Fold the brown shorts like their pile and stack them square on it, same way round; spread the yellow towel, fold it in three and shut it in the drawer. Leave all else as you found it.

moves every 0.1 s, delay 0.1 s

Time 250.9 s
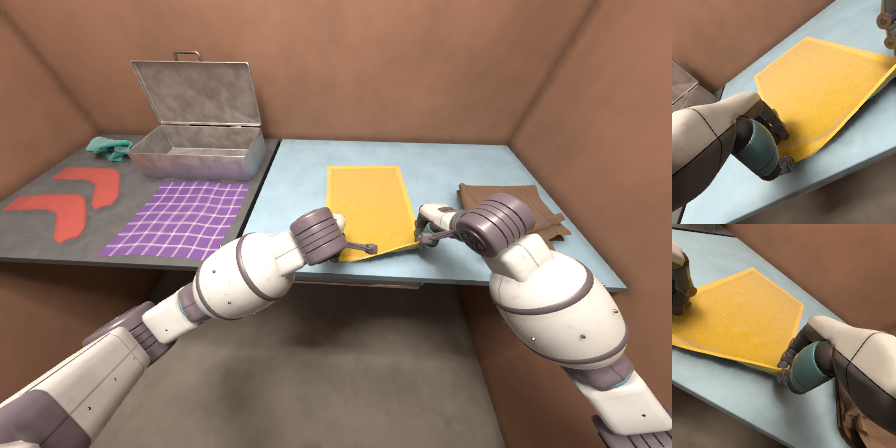C549 R560631342500600505500495600000t522552651i528570654m506564651e628633239 L500640342501600503495503400032t521467653i530416655m506414654e397632282 E503549

Lt502479494i500514496m500507498
Lt502481494i500512496m500507498
Lt501490497i500507498
Lt500497500i500503500m500502500
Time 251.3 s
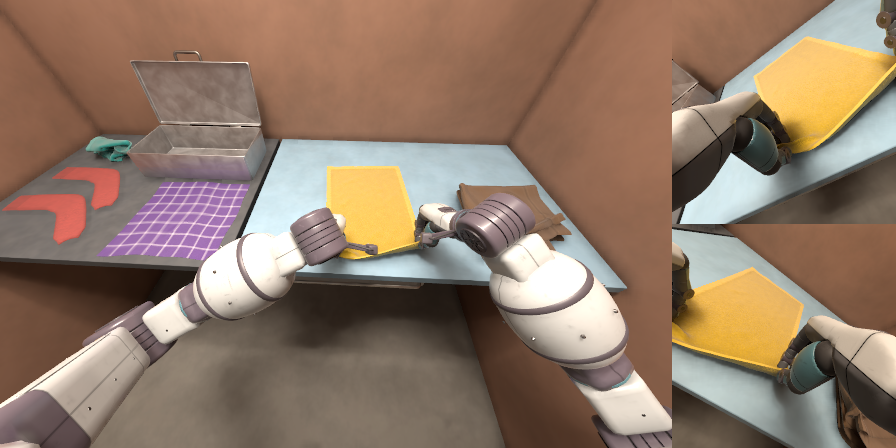C549 R560631342500600505500495600000t522552651i528570654m506564651e628633239 L500640342501600503495503400006t523450649i530427652m506420652e397632281 E503549

L500502500t499501501i500501500m500500501
L500503500t499504502i500500501
Lt499506502i500499501m500500501
Lt499506502i500498501m500499501
hold
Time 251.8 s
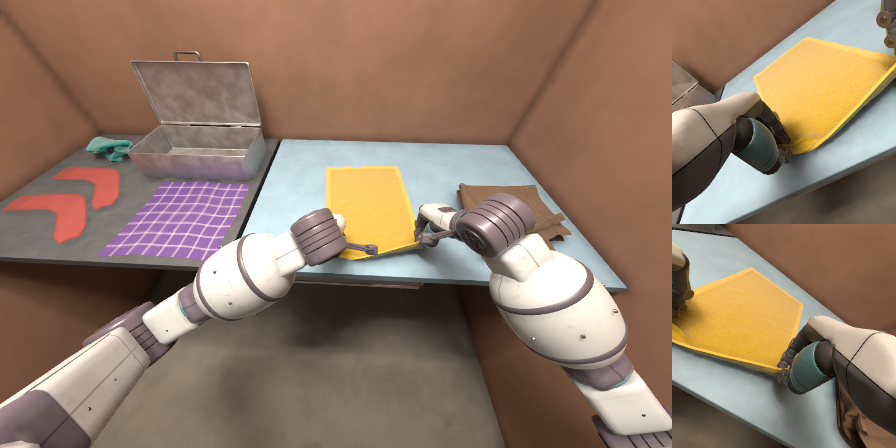C549 R560630342500600505500495600000t522552651i528570654m506564651e628633239 L500640342501600503495503400008t522453651i530427653m506422653e397632281 E503549

Lt500504501i500497501
Lt499506502i500495502m500498502
Li500497502m500501502
Lt500501501i500499501m500499501
Lt501492498i500504498m500501499
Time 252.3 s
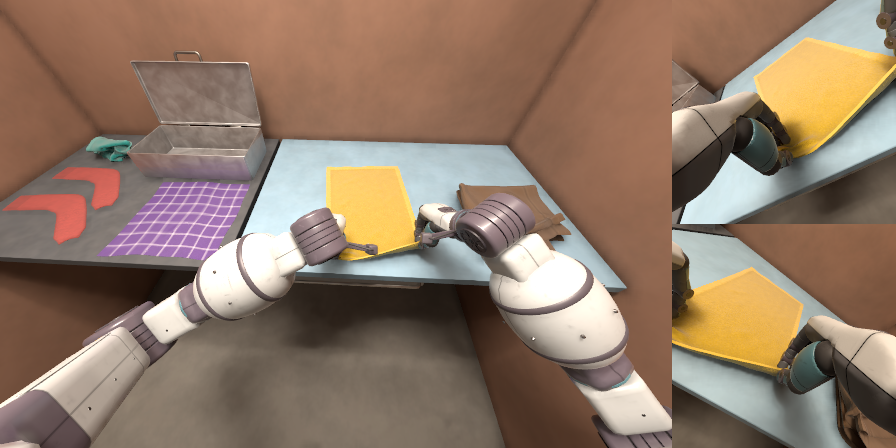C549 R560631342500600505500495600000t522552651i528570654m506564651e628633239 L500640342501600503495503400014t521458652i530425654m506422654e397632282 E503549

L499504500t501488497i500507498m500503499
L499503500t502482494i500511496m500505498
Lt502482493i500512496m500506498
Lt503473488i499519493m501509497
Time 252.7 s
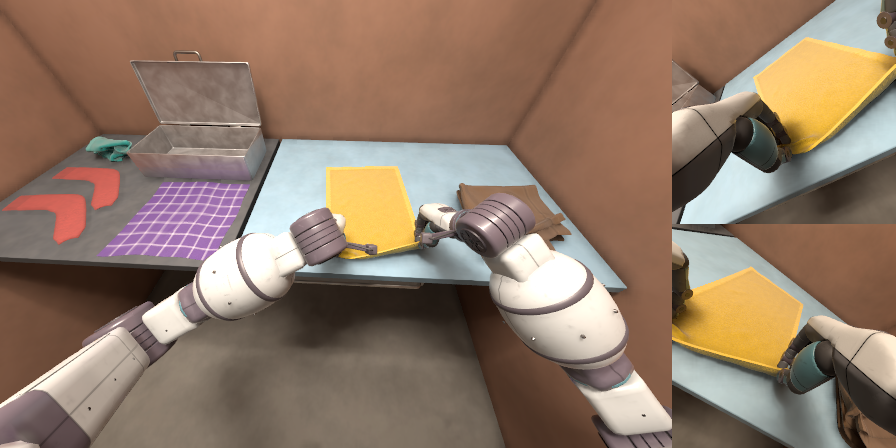C549 R560631342500600505500495600000t522552651i528570654m506564651e628633239 L500640342501600503495503400003t523450651i530428653m506425652e397632281 E503549

L500503500t503473487i499519492
Lt503472487i499521492m500507498
Lt504471486i500522491m500507497
Lm500508497
Lt504470485i500523490
hold
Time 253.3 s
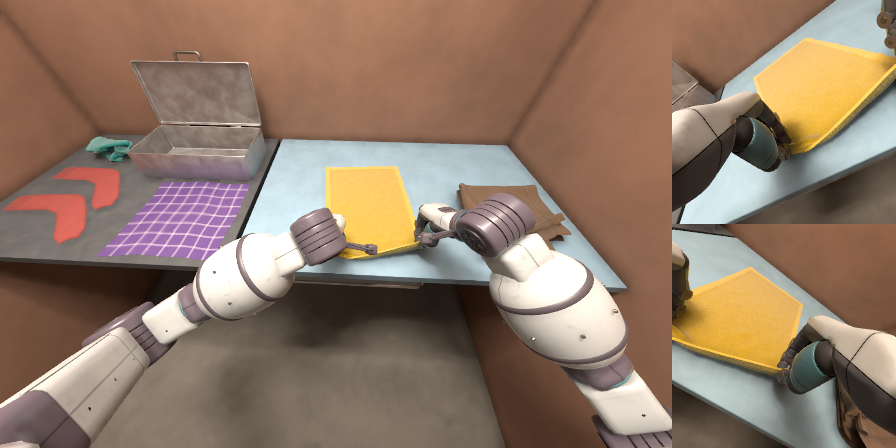C549 R560630342500600505500495600000t522552651i528570654m506564651e628633239 L500640342501600503495503400000t523448651i530428653m506429652e397632281 E503549

hold
Lm500507497
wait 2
L500501501
R500499501 L500499502499500501500
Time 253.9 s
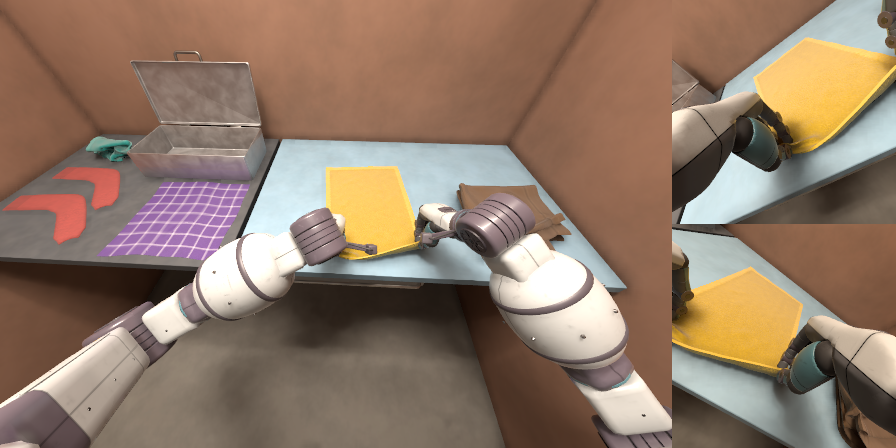C549 R560631342500600505500495600000t522552651i528570654m506564651e628633239 L500640342501600503495503400000t524448651i534429653m505430652e397632281 E503549

R500498501 L501496503
R500498501 L501492505t502470485
R500497501499500500500 L500489506
R500496501 L500487506499500500500m501507497
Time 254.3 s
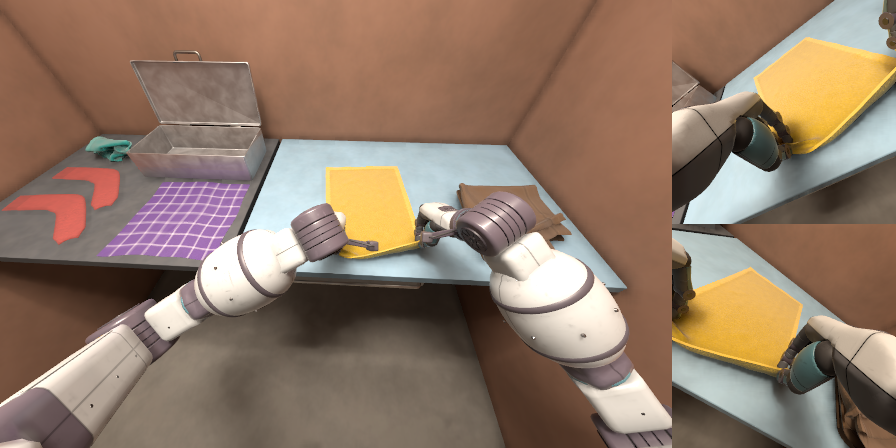C549 R560630342500600505500495600000t522552651i528570654m506564651e628632240 L500638343500600502495502400000t524448651i534429653m505431652e398631284 E503549

R500497501 L500488506
R500498501 L500490505t502470485
R500498501 L500493504
L500494503
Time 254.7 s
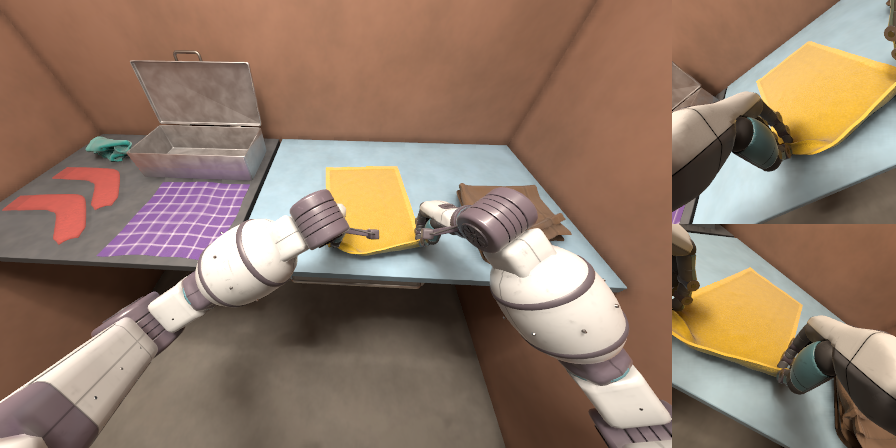C549 R560628342500600504500496600000t522552651i528570654m506564651e628632241 L500633345500600501495501400000t524448651i534429653m506431652e400630287 E503549

hold
R500500500
hold
hold
R500497502499500500500 L499498501
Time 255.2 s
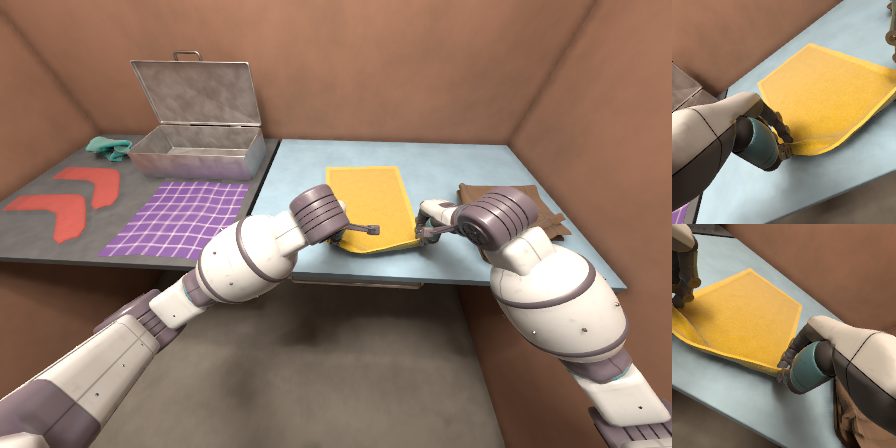C549 R560628343500600504500496600000t522552651i528570654m506564651e628632241 L500632346500600502495502400000t524448651i534429653m506431652e400629287 E503549

R500494505 L499495504499500500500
R500490509499499500500 L499491507
R500488512498499500500 L500489509498499500500
R501486515497499500500 L500488511
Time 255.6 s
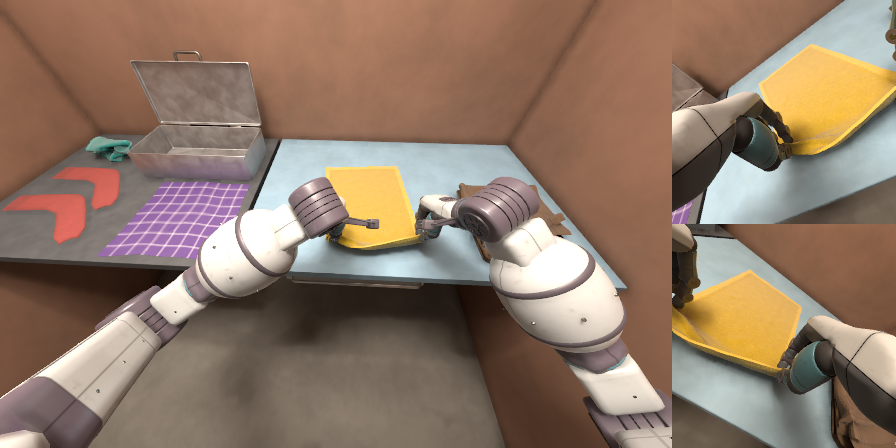C549 R560625345500600502499498600000t522552651i528570654m506564651e627631245 L500629348500600500495500400000t524448651i534429653m506431652e401629289 E503549

R501485517 L500487513498499500500e504491513
R501485518498500500500 L499488514
R500486518498500500500 L498489515498499500500
R500489519497499500500 L499491515
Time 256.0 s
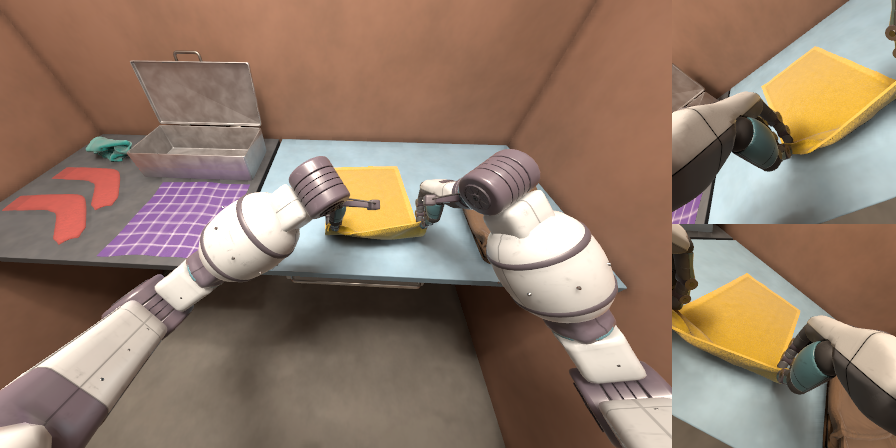C549 R560619352500600499499501600000t522552651i528570654m506564651e625628255 L499624353500600498497498400000t524448651i534429653m506431652e403625294 E503549

R500492520497499500500 L499493517498500500500
R501494522498499500500 L499494518498500500500
R500495522498499500500 L499496519498499500500
R500495523498500500500 L500496519498499500500
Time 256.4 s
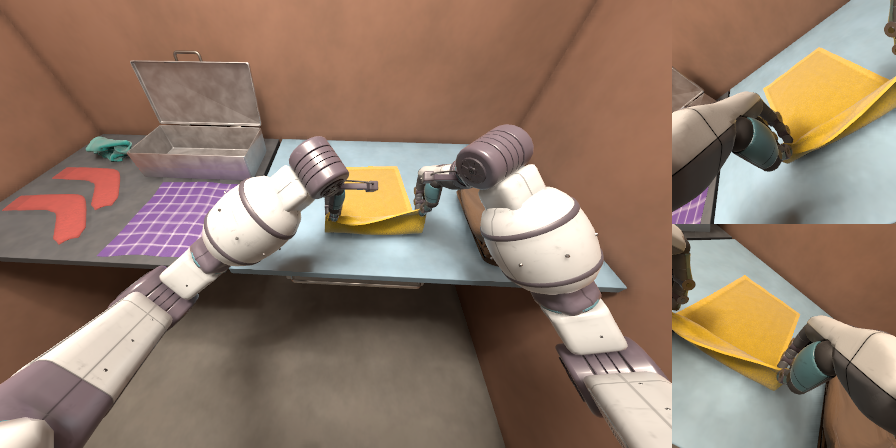C549 R560616361500600494497506600000t522552651i528570654m506564651e621625267 L499621361500600494498494400000t524448651i534429653m506431652e406622298 E503549

R500496524498500500500 L500497520497499500500
R500497524497499499500 L499498520
R500498523 L499499520498500500500
R500500522498500500500 L499500519497500500500
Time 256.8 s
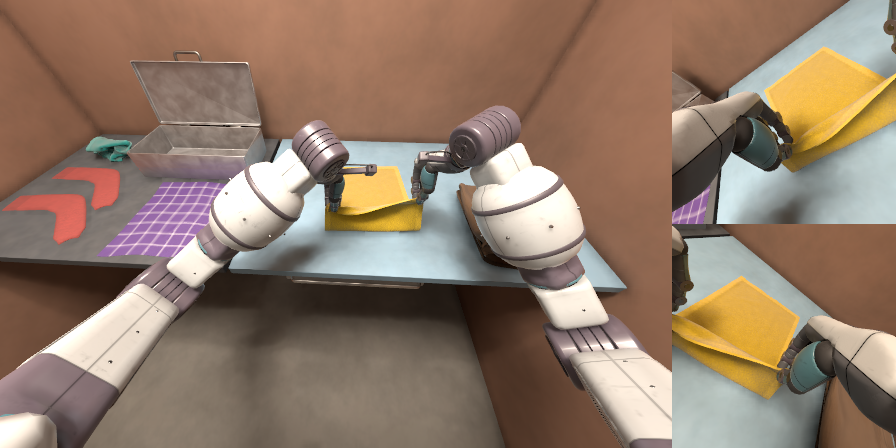C549 R560614370501600490496510599000t522552651i528570654m506564651e618622273 L499620368499600491498491400000t524448651i534429653m506431652e408620301 E503549

R500503521497500500500 L500501518497500500500
R500506521497500500500 L500505517497499500500
R499510521497500500500 L499508517497500500500e502495505
R500514520498500500500 L499510516497500500500
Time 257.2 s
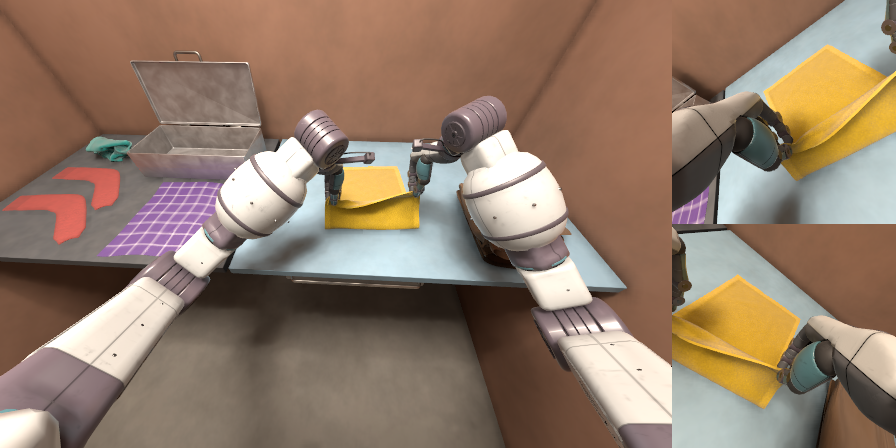C549 R560616379500599486496514599000t522552651i528570654m506564651e615620280 L499622376499599486499486401000t524448651i534429653m506431652e411618304 E503549

R500516519498500500500 L499511516498500500500t502469485
R500516518498500500500 L500513514498500499500
R500516517497500500500 L500513513497500500500i495523490
R500517515 L500513511497500500500
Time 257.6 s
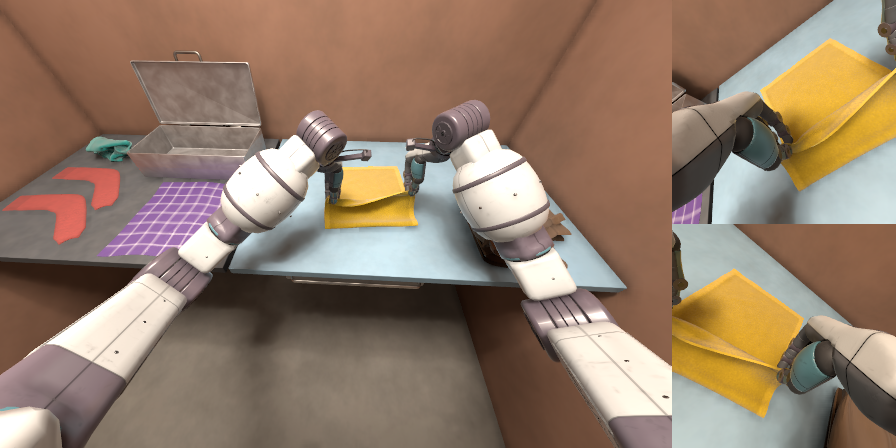C549 R560623387500598482496518598000t522552651i528570654m506564651e611619284 L498626382500598482499482402000t524448651i534429654m506431652e413617306 E503549

R500518514498500500500 L500513511498500500500
R500519512498500499500 L500514510498500500500i498525490
R499519511498500499500 L500514509498500500500
R499518509499500500500 L500514507m501507497
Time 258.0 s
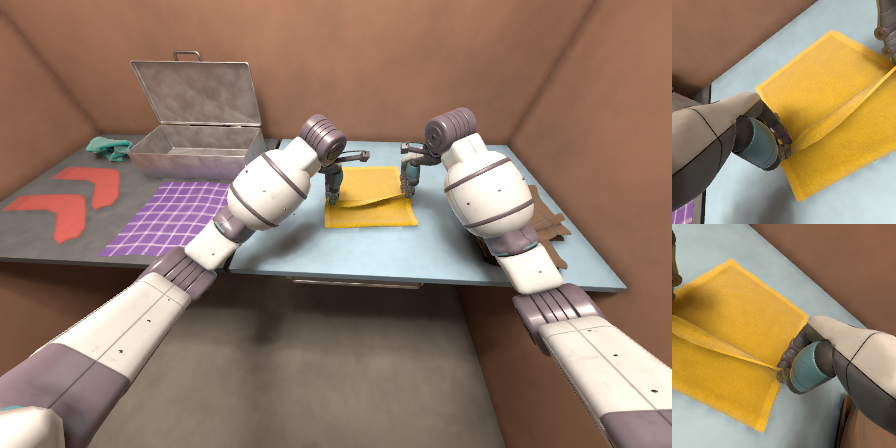C549 R560630392501597478496522597000t522552651i528570654m506564651e608619287 L499632386499597478499478403000t523448651i531429654m506431652e415617307 E503549

R500516508499500500500 L500513505499500500500t504468484m501508497
R501513505499500500500 L500510504499500500500
R500509503 L500507503i498525489
hold
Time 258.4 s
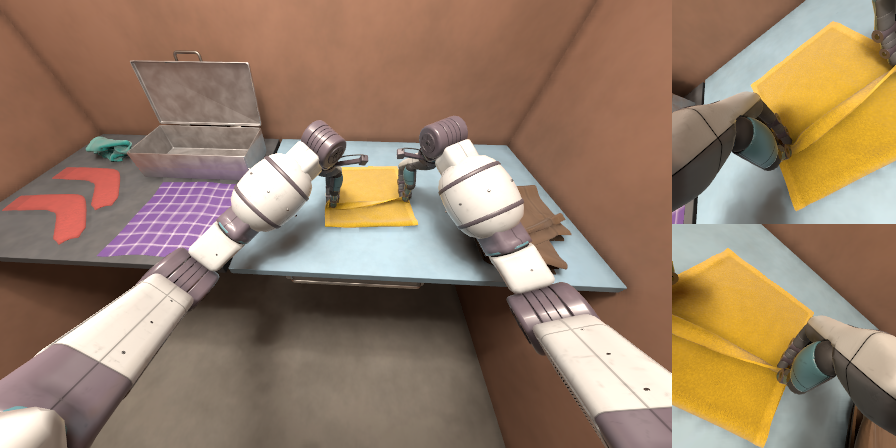C549 R560637395501597476496524597000t522552651i528570654m506564651e606619287 L499637388499597476499476403000t523448651i531429654m506432652e416618306 E503549

hold
R500500500 Lt506467484
hold
hold
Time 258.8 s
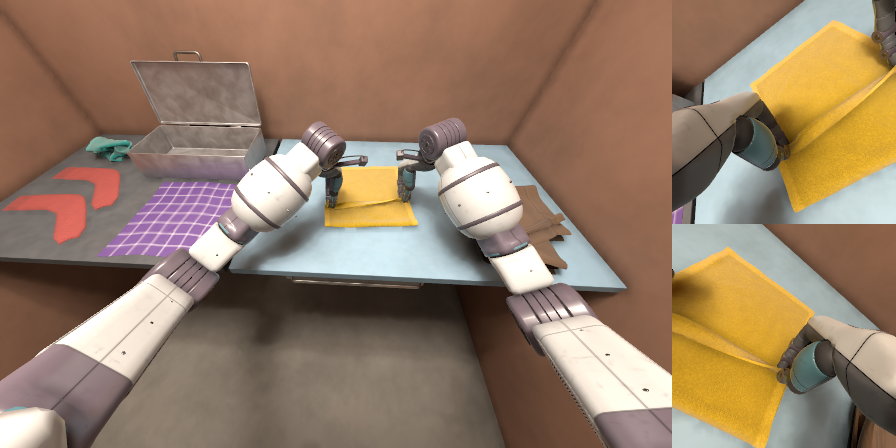C549 R560637395501597476496524597000t522552651i528570654m506564651e606620287 L499637389499597476499476403000t520448651i525429654m506432652e416618306 E503549

hold
R500499501t504530486i501477490m501495497 L500500501t505470486i504524490
R500499502t502516494i501487495m501500500 L500500502t503484494i503515495m500503499
R500500503501500500500t500498500i501499499m500507502 L500500502501500500500t501502500i503502499m500498501
R500500503t499493502i501501501m500507503 L500500502t499507502i501499500m500497502
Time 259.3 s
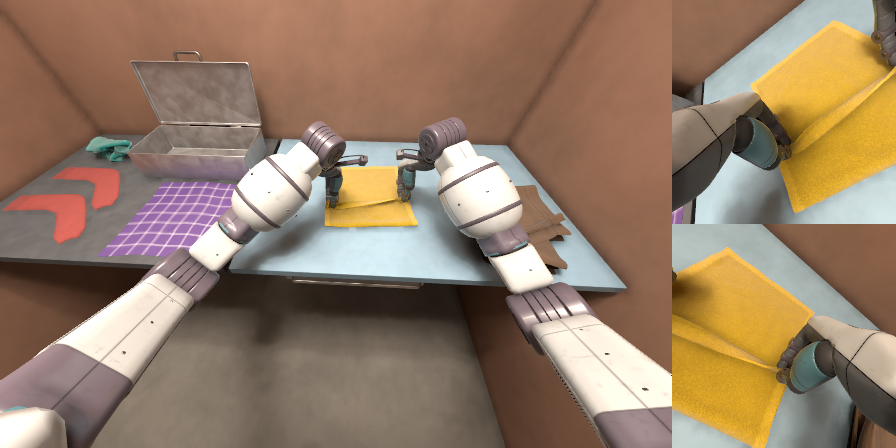C549 R560637396501597476496524597000t522552652i529570654m506565652e606620287 L499637389499597476499476403000t522449652i529429655m506431653e416618306 E503549

R500500502501500500500t499488502i501504501m500510503 L500500502501500499500t499511502i502495500m500493502
R500499502502500500500i501503501m500505502 L501499503501500499500i501498500m500496501
R500500502t500493501i500505500m500505501 L500500502501500500500t500508500i500495500m500495500
R500499502t500500499i500500499m500500499 L501500502502500500500t500501500i500499500m500500499
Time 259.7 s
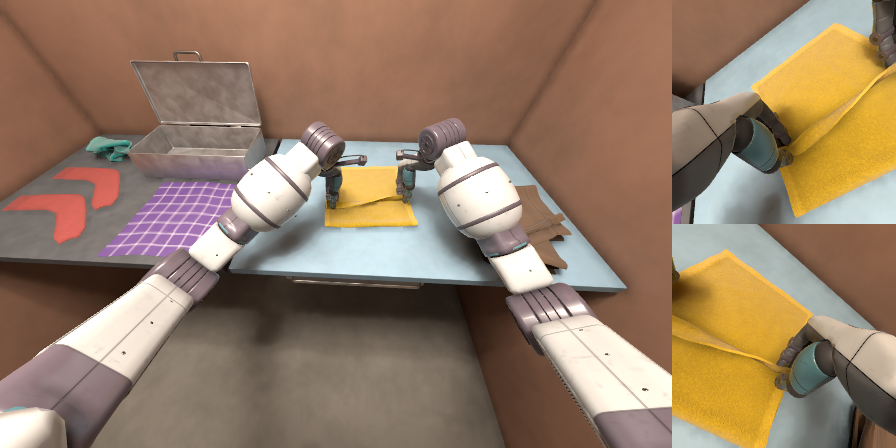C549 R560637397501598478496522598013t521541654i530574655m506574655e606620287 L499637390500597478499478403014t521459654i530426655m506425655e416618306 E503549

R500500503501500500500t500498500i500503500m500503500 L500500502t500502500i500496500m500497500
R500500503t500501500i500501500m500500499 L500500503501500500500i500498500m500499500
R500500502501500500500t500496500i500504500m500504500 L500499503501500500500t500504500i500495500m500495500
R500499502502500500500t500494500i500506500m500506500 L500500503t500505500i500495500m500495500
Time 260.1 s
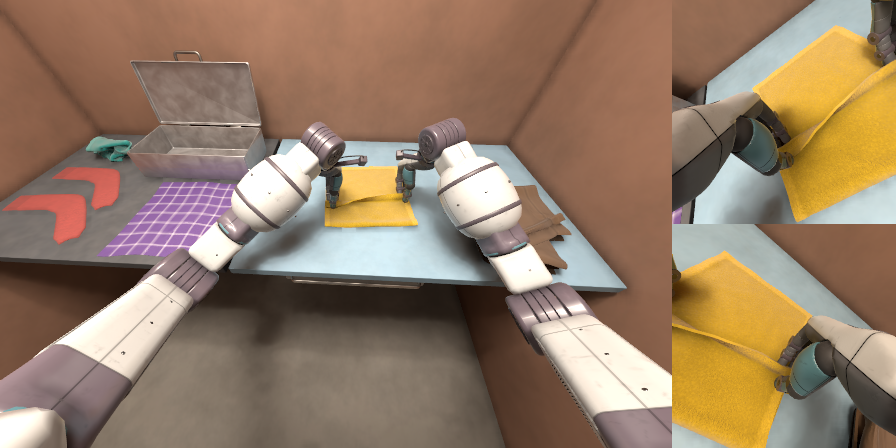C549 R560637398501598479496521598016t521540653i530576655m506576654e606620287 L499637391500598480499480402019t521462653i530422654m506422655e416618306 E503549

R500500503 L500500504502500500500
R500500505502500500500 L500500506503500500500
R499500508504500501500 L500500509504500500500
R500500510505500501500 L499501513505500500500
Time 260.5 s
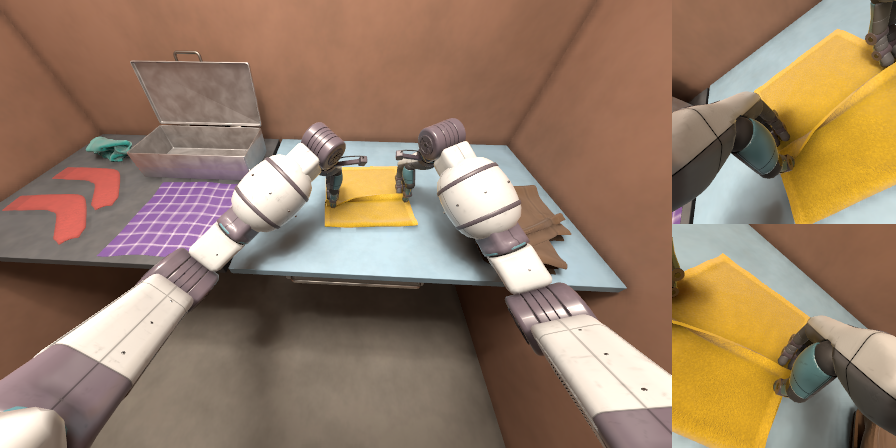C549 R560637400501598482496518598028t521534653i530582655m506582655e605620287 L499637393500598483499483402028t521466653i530418654m506418655e416618306 E503549

R500501512506500500500 L499501516506500500500e497497502
R500501514507501500500 L499501518506500500500
R500501515506500500500 L499500519505500500500
R501500515504500500500 L500499520504500500500
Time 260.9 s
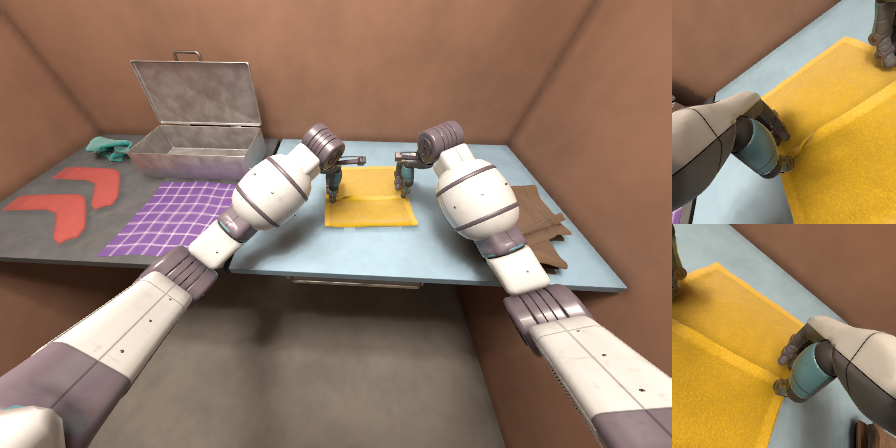C549 R560637406500600492496508600028t521534653i530582655m506582655e604621287 L498637402500600491499491400029t521466654i530418654m506418655e416617307 E503549

R501499515503500500500 L501499520504500500500
R500499515503500500500t500499500i500501500m500501500 L501500520t500501500m500499500
R500499516503500500500 L499500519503500500500i500499500
R499498516503500500500 L499498519503500499500t500501500
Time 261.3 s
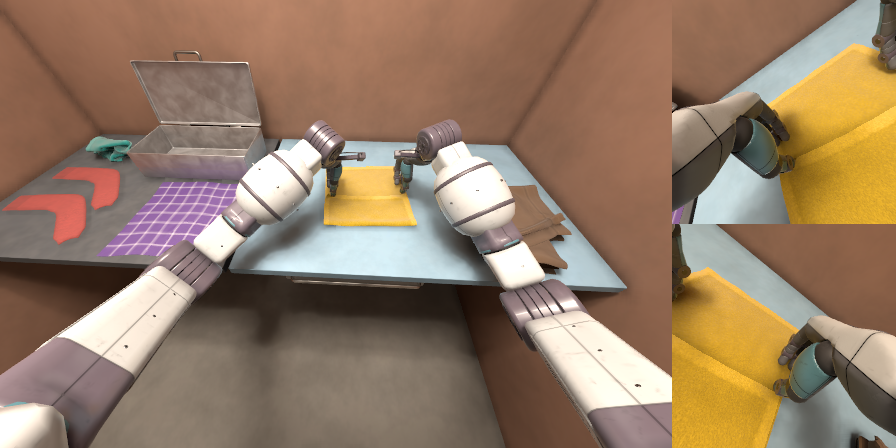C549 R560637412500600495496505600029t521533653i530582655m506583655e603620289 L499637409500600494499494400029t521467653i530418654m506417655e418615309 E503549

R499495516502500500500t500497500i500503500m500503500 L499495519503501500500t500503500i500497500m500497500
R500491516502500500500t500499500i500501500m500501500 L500492519503501500500t500501500i500499500m500499500
R501489517503500500500t500496500i500504500m500504500 L500489518t500504500i500496500m500496500
R500490517t500499500i500501500m500501500 L500490517502501500500t500501500i500499500m500499500
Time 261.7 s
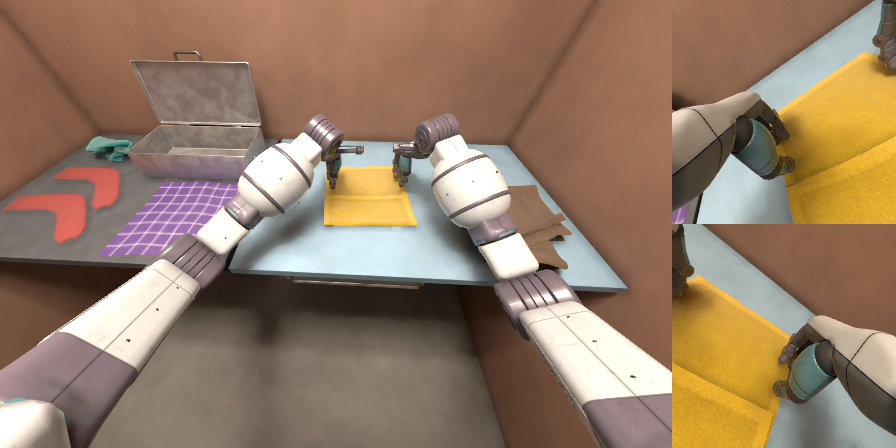C549 R560634419500600498496502600033t521532653i530585655m506585655e600617293 L499635417500600498498498400033t521469653i530415655m506415655e420612312 E503549

R499491518503500500500t500496500i500504500m500504500 L500490518503501500500t500504500i500496500m500496500
R499493518t501495500i499505500m500505500 L499494518t500505500i500495500m500495500e503490507
R500498518502500500500 L499497519502500500500
R500498519 L500498520
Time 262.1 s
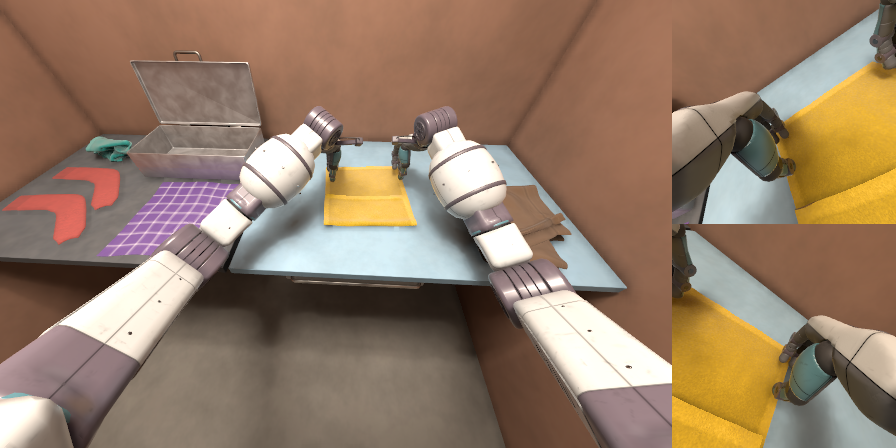C549 R560631426500600501496499600042t521527653i530589655m506590655e598614298 L498631425500600500497500400043t521473653i530410655m506410655e423609315 E503549

R500501519i500501500 L501501519
R500501519501500500500t500499500 L500501519502500499500
R500501518 L500502518
R499503515502500500500 L499503516
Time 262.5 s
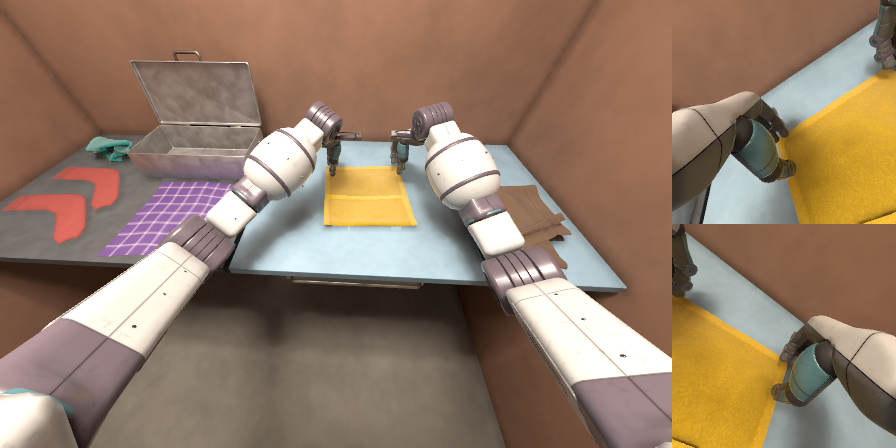C549 R560632434500600502496498600046t522525653i530591655m506591655e594610302 L498632433500600502497502400046t521475653i530409655m506409655e426605318 E503549

R499501512 L500502512
R500502508 L500501508
R500501505 L501501504
hold
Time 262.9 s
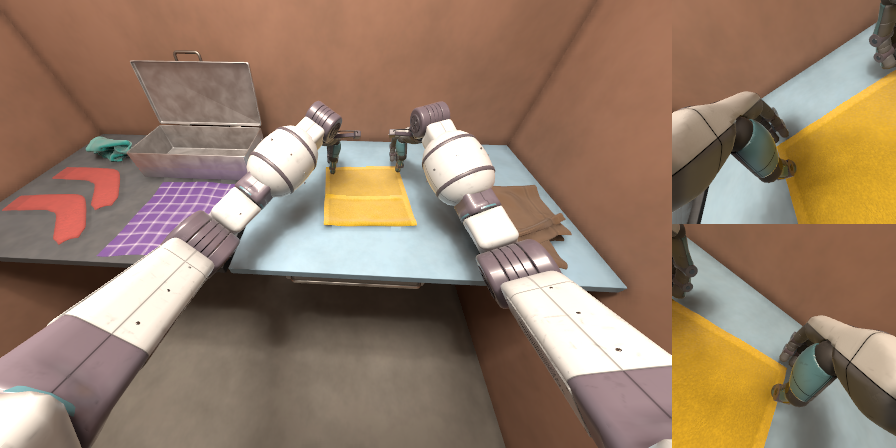C549 R560632439500600503496497600046t522525653i530591655m506591655e591608305 L499632438501600502497502400046t521475653i530409655m506409655e429603320 E503549

hold
hold
R500503500 L499503500
R499506500 L499506501501499501500
R498508501 L498508501
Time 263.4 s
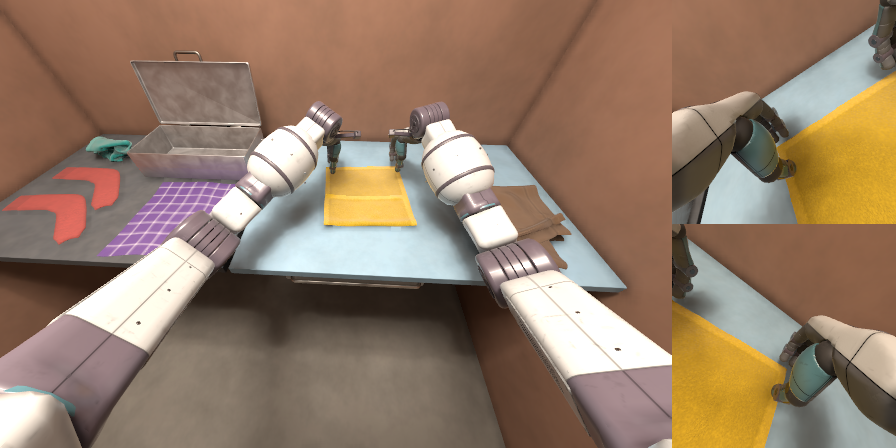C549 R560633439500600503496497600046t522525653i530591655m506591655e591608306 L499633438501600503497503400046t521475653i530409655m506409655e429603320 E503549

R498508501e501500500 L499507500500498500500
R499508501 L498507500
R499507501 L499507501500499500500
R499507501 L499507501501499500500
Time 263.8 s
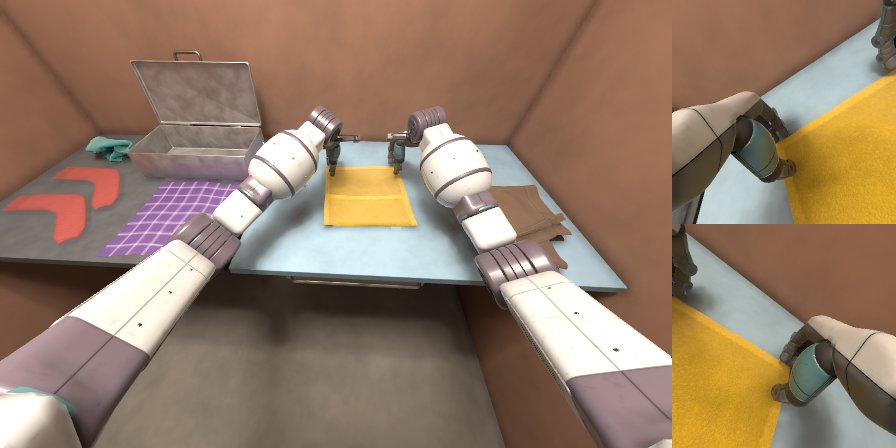C549 R559636440500600503496497600046t522525653i530591655m506591655e591608305 L498636438500600503499503400046t521475653i530409655m506409655e430604319 E503549

R498507501 L499507500501499500500
hold
hold
Lt501500500
